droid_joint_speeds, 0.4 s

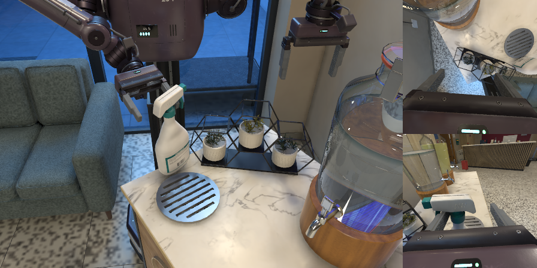R joints 130 33 -136 143 -12 -59 137, 461 -10 253, 84 44 -32, 47 -88 1, 90. L joints -18 142 24 98 -78 48 123, 463 346 334, 0 0 -100, 0 -100 0, 110. Torso joints 886. Camera 1090 26 680, -77 9 -63, 11 99 0

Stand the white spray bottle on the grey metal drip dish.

[-0.16, 0.12, -0.20, -0.25, 0.80, 0.13, -0.82, 0.19, 0.00, 0.00, 0.00, 0.00, 0.00, 0.00, 0.00, 0.00, -0.001]
